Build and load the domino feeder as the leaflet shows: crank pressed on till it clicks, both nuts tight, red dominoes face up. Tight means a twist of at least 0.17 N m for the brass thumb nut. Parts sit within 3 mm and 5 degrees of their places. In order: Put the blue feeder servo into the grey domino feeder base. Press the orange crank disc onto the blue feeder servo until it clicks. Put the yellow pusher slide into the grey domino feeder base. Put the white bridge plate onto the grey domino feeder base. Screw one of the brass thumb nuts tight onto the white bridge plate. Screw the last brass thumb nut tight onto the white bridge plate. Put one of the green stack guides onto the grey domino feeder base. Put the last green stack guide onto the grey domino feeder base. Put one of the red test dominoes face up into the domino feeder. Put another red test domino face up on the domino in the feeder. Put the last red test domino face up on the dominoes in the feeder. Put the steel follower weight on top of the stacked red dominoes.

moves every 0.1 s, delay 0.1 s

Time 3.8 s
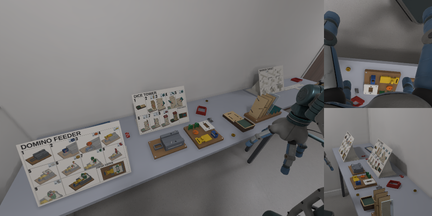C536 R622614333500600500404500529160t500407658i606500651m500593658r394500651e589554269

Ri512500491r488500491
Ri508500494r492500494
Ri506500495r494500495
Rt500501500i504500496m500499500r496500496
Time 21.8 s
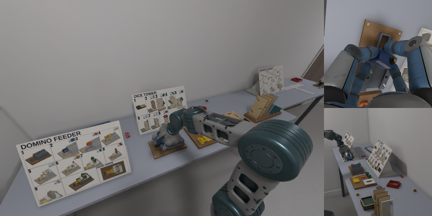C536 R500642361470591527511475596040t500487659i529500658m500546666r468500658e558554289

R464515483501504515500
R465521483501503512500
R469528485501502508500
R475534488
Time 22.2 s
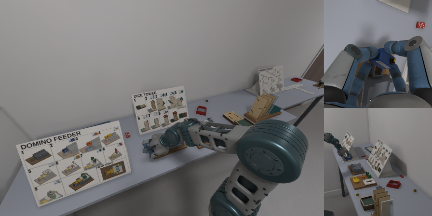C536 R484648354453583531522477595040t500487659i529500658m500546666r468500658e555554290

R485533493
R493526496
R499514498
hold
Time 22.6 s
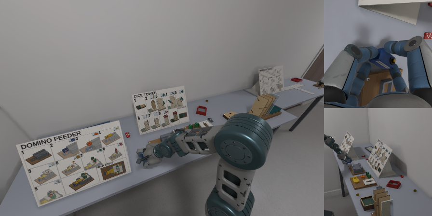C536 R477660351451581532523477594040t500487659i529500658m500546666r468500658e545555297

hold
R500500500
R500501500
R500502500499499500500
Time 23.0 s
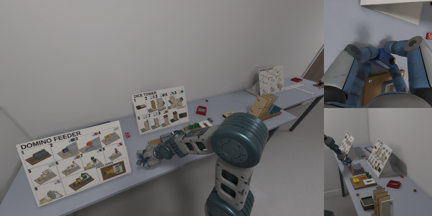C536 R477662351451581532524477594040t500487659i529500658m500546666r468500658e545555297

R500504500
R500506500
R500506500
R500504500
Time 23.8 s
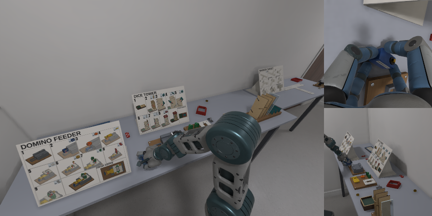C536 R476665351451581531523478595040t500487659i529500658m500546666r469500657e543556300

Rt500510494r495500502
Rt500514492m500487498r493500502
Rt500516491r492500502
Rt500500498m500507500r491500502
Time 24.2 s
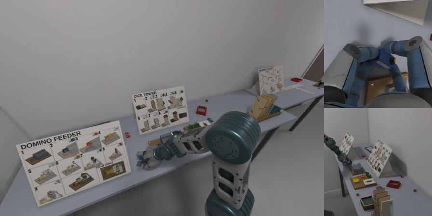C536 R476665351451581531523478595040t500488658i529500658m500547666r469500657e542556300

Rt500494499m500504499
Rt500494499m500504499r491500502
Rt500494499m500504499
Rt500491501m500504499
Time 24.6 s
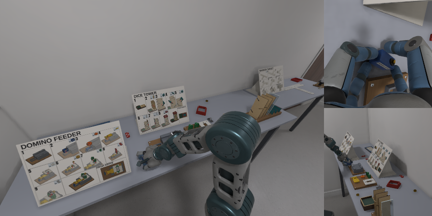C536 R476665351451581531523478595048t500486656i529500658m500553665r468500657e543556300

Rt500488503m500504499r493500502
Rm500502499
Rm500500499r494500502
Rt500499500m500498499r495500502
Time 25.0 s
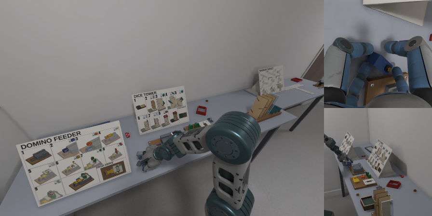C536 R476665351451581531523478595064t500474658i529500658m500557664r468500657e543556300

Rr496500502
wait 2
R504495498r495500502e510500496
R507488496500499499500r494500502e518498491
R509479495501493497500m500500499r497500501
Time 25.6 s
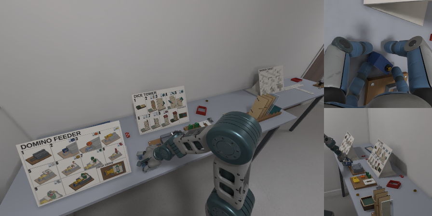C536 R477664350451582531523478595063t500473658i529500658m500555663r467500658e544556299

R507474495502485492500m500504498r501500499
R504476499504474486500r503500499
R502482502505465481500m500504498r503500499
R499489507505460479500m500504498
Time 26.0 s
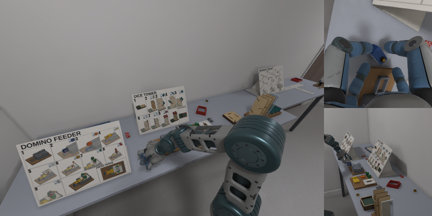C536 R480655349455586524499473596065t500473658i529500658m500558662r465500658e551555295

R496493509504461479500m500504498
R497496507503476486500m500502498
R498499503501491495500
Rm500498499
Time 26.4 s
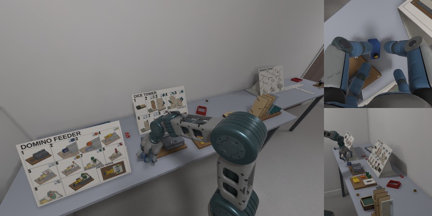C536 R480652351471595511446475581069t500473658i529500658m500562659r467500658e546556300

R500500500m500497499
R499500501500498498500t500497500i539500505r465500505
R498501505502483491500i596500480m500490499r409500480
R495502510505468483500i589500478m500489499
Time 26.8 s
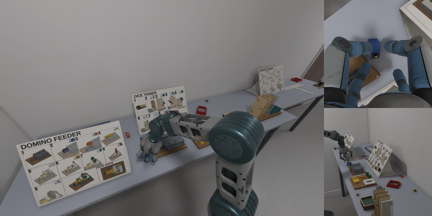C536 R480651351472596510444476579067t500473658i535500660m500559658r461500660e544557301

R494505512506462480500m500488500
R494507510505464480500m500488500
R496508507504472484500m500488500
R497508503503481489500m500487500
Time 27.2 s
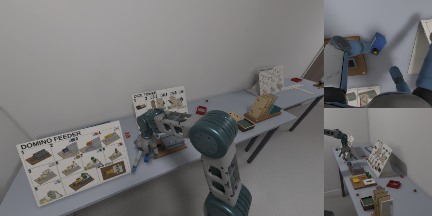C536 R479653356494599508409491539057t500470658i622500640m500546658r378500640e532560306

R499505500502490494500m500487500
Rt500503499i500500501m500496499r500500501
Rt500509496i496500504m500489495r505500504
Rt500499500i501500500m500497500r499500500
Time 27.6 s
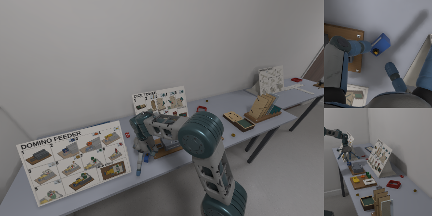C536 R478656356502599510402500522042t500471657i624500638m500533658r376500638e527562307

Ri501500499r499500499
Rt500495502
R500501500
R500507501
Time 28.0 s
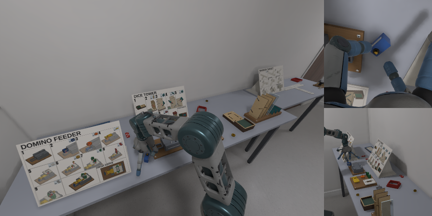C536 R478656356502599510402500522040t500471657i624500638m500529657r376500638e526562307

R500514501
R501518500
R500518500
R500514500
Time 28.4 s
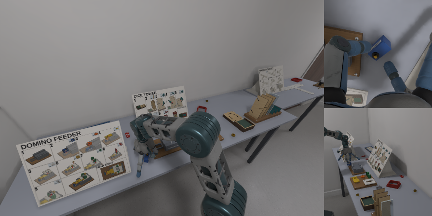C536 R478661356503599510403500522040t500471657i624500638m500530658r376500638e525563308

R501509500
R501504500
R500501500
hold
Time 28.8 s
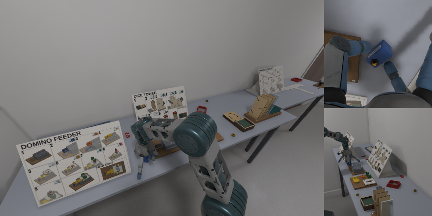C536 R478665357502599510403500522040t500471657i624500638m500530658r376500638e524564309

hold
Rt500505500m500495500
hold
Rt500505500m500495500
R500500500t500505500m500495500
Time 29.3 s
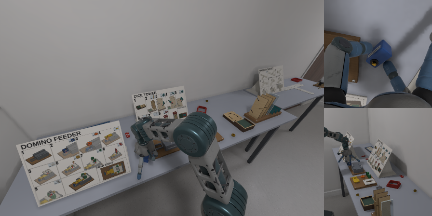C536 R478665357502599510403500522033t500474657i624500638m500527658r376500638e524564309

Rt500505500m500495500
R500498500t500505500m500495500
R500490500t500505500m500495500
R500480500500503500500t500503499m500495498
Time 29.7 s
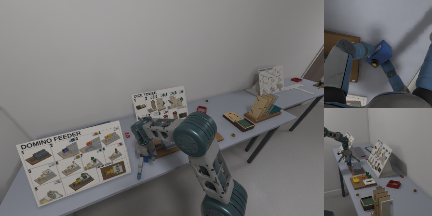C536 R478665357502599510403500522023t500480658i624500638m500522658r376500638e524564309

R501471502500512500500t500508495i496500504m500486492r504500504
R504468504500520500500t500513492i493500506m500477487r507500506
R506475508500523500500t500515491m500476486
R511486512500523500500t500515492i493500505r507500505
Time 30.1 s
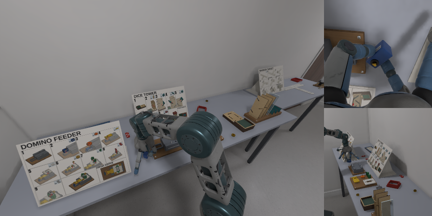C536 R479654357504599510407500538019t500481657i621500641m500520657r379500641e526562307

R515496518500526500500t500514493i493500505r507500505
R519501523500531500500i493500505r507500505
R522504526500533500500i493500505r507500505
R523504527500531499500i493500505r507500505
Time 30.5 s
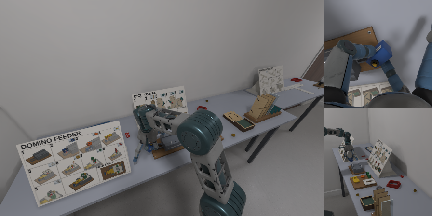C536 R485651365507599508430500571019t500482656i613500647m500520657r387500647e526562310

R521506525500525500500i493500504r507500504
R517509520500517500500i493500504r507500504
R511514512501509500500
R504516505i494500503r506500503
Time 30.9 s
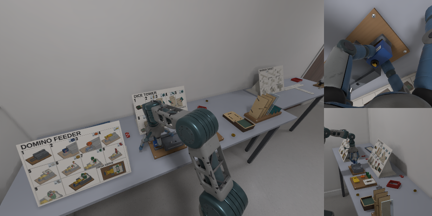C536 R494654375510599504461500592019t500482656i604500652m500520657r396500652e526566317

R501511500
R500503500
Ri497500501r503500501
hold
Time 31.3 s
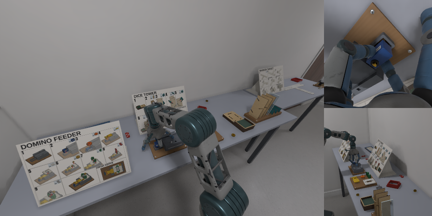C536 R495658376510599504463500593019t500482656i599500655m500520657r401500655e526567318

Rt500513494i508500496r492500496
Ri510500495r490500495
Ri510500495r490500495
Ri509500494r491500494
Ri509500494r491500494
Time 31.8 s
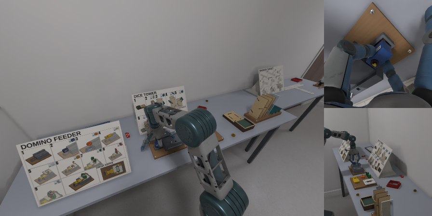C536 R495658376510599504463499593019t500481657i606500651m500519657r394500652e526567318

Ri508500494r492500494
Ri508500494r492500494
Ri507500494r493500494
hold
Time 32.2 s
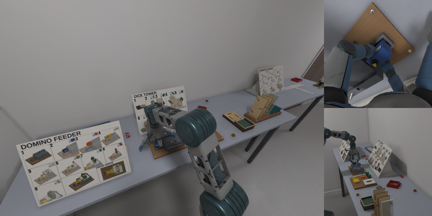C536 R495658376510599504463499593019t500481657i616500645m500519657r384500645e526567318

hold
R500501500499500501500
R501502499499500503500
R501503499
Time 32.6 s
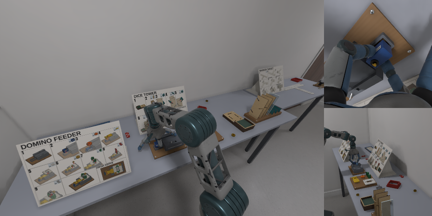C536 R495658376509599504463500593019t500481657i620500641m500519657r380500641e526567319

R501503499
R499504499500499501500
R500504500
R501504500
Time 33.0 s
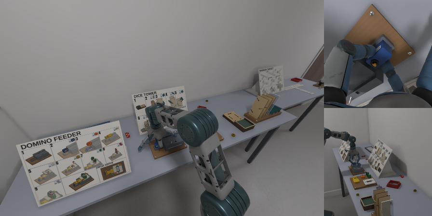C536 R495660376507600504463499593019t500481657i621500640m500519657r380500641e528567319

R500504500
R500504500
R500505500
R500504500
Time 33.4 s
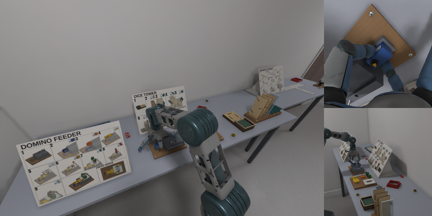C536 R495662376506600504463499593019t500481657i621500640m500519657r380500641e528567319

hold
R500500500
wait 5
Rt500508497i503500497m500486493r497500497
Rt500501499i501500500m500498499r499500500
Rt500498500i499500500m500502500r501500500
Rt500496500m500504500
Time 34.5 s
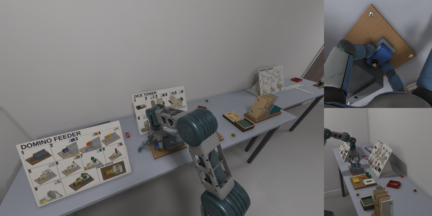C536 R495662376506600504463499593020t500481657i622500639m500520657r378500639e528567320

Rt500495500i499500500m500505500r501500500
Rt500494500i502500499m500506500r498500499
Rt500496500i503500498m500504500r497500499
Rm500502500r498500499
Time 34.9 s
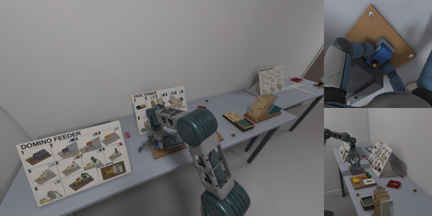C536 R495663376506600504463499593031t500475657i621500640m500525657r379500640e528567320

R500495500r499500499
R500485500i501500499
R502473500500502500500
R506462502500507500500
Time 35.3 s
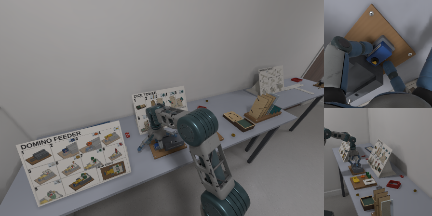C536 R495660376506600504463499593035t500473657i623500638m500527657r376500638e528567319

R513461505499512500500
R523473510499517501500
R532488514499522501500
R540498517499527501500
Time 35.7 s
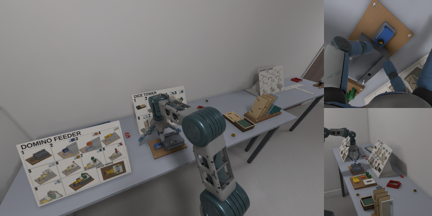C536 R500645378506600502478499598035t500473657i624500638m500527657r376500638e532564316

R542503518500531501500
R543504518500533501500
R541503517500534502500
R541503517501534502500
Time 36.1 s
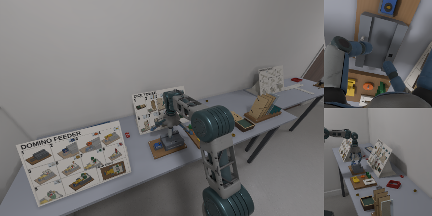C536 R517645386504600499523500597035t500473657i624500638m500527657r376500638e539564320

R542504517501533501500
R542504518501532501500
R544504518501532501500
R546504519501530501500
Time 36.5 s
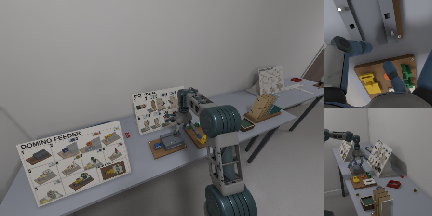C536 R535647393502600498567500574035t500473657i624500638m500527657r376500638e547566325

R546505519502525501500
R542508518502517500500
R533511514501510500500
R518515508
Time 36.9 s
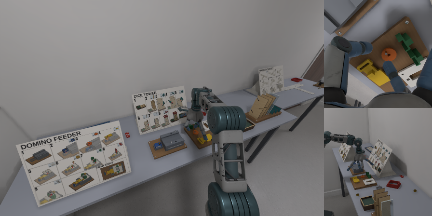C536 R555650401500600500589500545035t500473657i624500638m500527657r376500638e556570330

R507515503
R502509500
hold
hold
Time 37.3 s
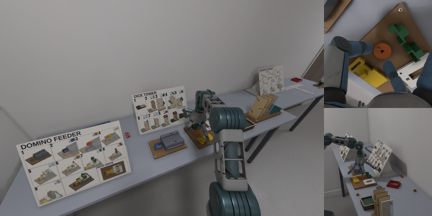C536 R560655403500600500591500542035t500473657i624500638m500527657r376500638e558573333

hold
R498501501500505500500t500508500m500491500
R496503502500509500500t500502499m500496498
R497506502500506500500t500509496i498500502m500484493r503500502
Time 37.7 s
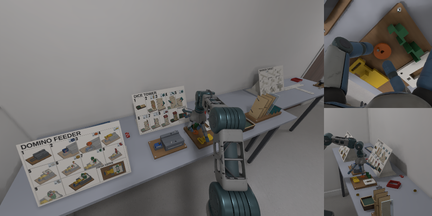C536 R559655403500600500593500537028t500477657i624500638m500523657r376500638e558573333

R499508501500502500500t500503501i501500500m500496501r500500499
R500510500t500501502m500500502r499500499
R500510499t500500503m500503504
R500508499t500503499i499500501m500496499
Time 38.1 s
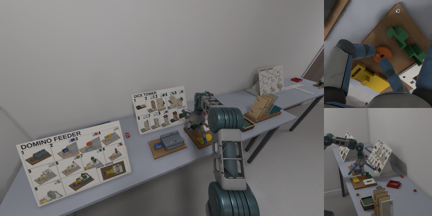C536 R559659404500600500594500534019t500480657i624500638m500518657r376500638e557574334

R500505500t500512494i496500503m500483491r505500504
Rt500504498i499500501m500495498r501500501
R500501500t500506498i496500503m500492496r505500505
R500500500t500495502i502500499m500506503r498500498
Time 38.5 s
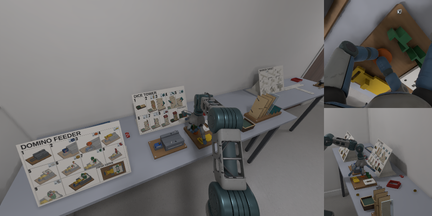C536 R559661404500600500594500534004t500487654i622500640m500510653r378500640e557575335

Rt500499501i498500502m500501501r502500502
Rt500500499i496500503m500499500r502500502
Rt500500501i499500501m500501500r501500500
R500499500t500495501i503500498m500507502r498500498
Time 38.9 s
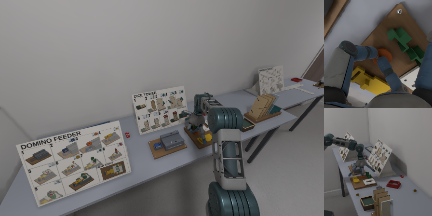C536 R559661404500600500594500534005t500486655i619500642m500510654r380500642e557575335

Rt500495502r497500497
R500499500t500496501m500507502r497500497
Rt500498501i502500498m500505502
hold
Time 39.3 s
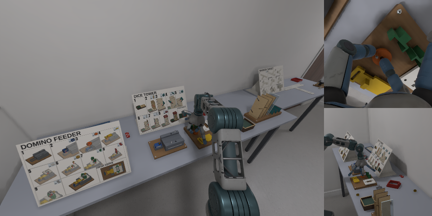C536 R559661404500600500594500534018t500481657i623500639m500518656r377500639e557575335

Rt500498501i501500499
Rt500499500
Rt500505500m500496500
R500500499t500505500
R499500499t500505500m500495500
R499500499t500505500m500496500
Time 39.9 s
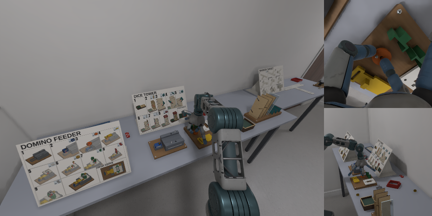C536 R559661404500600500594500534015t500483658i624500638m500517657r376500638e557575335

Rt500505500m500496500
Rt500505500m500495500
Rt500505500m500495500
Rt500502500m500495500
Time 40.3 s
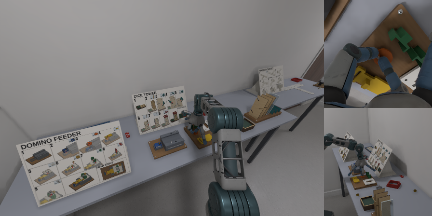C536 R558661403500600500594500534005t500489658i624500638m500513657r376500638e557574334

Rt500502499m500498499
Rt500505497i498500502m500494496r502500502
Rt500509495i494500505m500489493r507500506
Ri493500506
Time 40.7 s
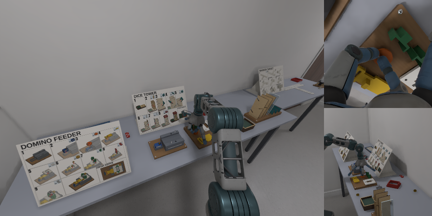C536 R558661403500600500594500534002t500490658i623500639m500511657r377500639e557574334

Ri493500506m500489494r507500505
R500498500i493500505r507500505
R500490500i493500505r507500505
R499479499i493500505r507500505
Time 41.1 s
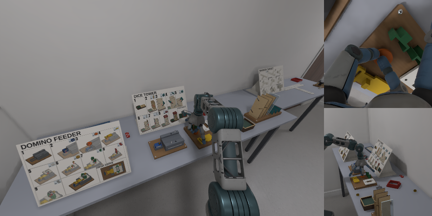C536 R558660403500600500594500534001t500490657i614500646m500511657r386500646e557574334

R494469497i493500505r507500505
R488466495i493500505r507500504
R478474491r507500504
R468485486i498500501r507500504
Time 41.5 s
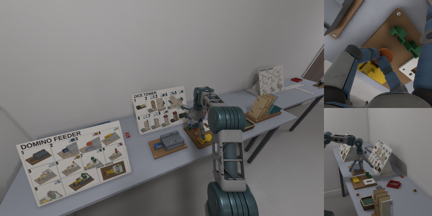C536 R555647402500600500594500534001t500490657i606500652m500511657r394500652e556571331

R455493481500499500500i502500498r507500504
R447497478
R443498476i498500501e478490484
R443499475499499500500i494500503
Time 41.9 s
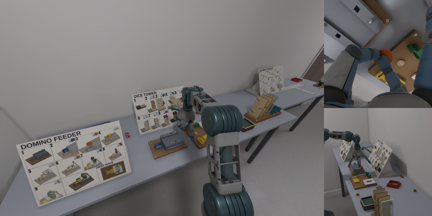C536 R535645393500600501594500535001t500491657i607500651m500511657r402500656e547565324

R444499475
R443499476
R444499477500499500500i496500502
R449501478
